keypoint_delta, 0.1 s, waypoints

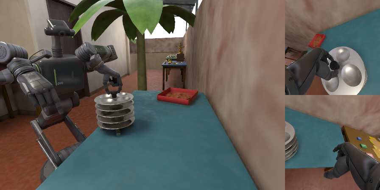R -325 195 507, 13 98 17, 80 0 -61, 56, tips 15 -1 124, 15 95 125, 6 44 74, -10 40 66, -22 39 59. L -152 205 738, 1 100 0, -91 1 -41, 21, tips 15 -22 124, 15 -72 125, 6 -44 74, -10 -40 66, -22 -39 59. Base. Camera 407, -1 30 96, 100 3 0

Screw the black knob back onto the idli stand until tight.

R500500501504500496496500500t500500500i500499500m500500500r500500500l501500500 L500500500504500503495500498t500496500i500503500m500500500r500500499l500500500 B500500500
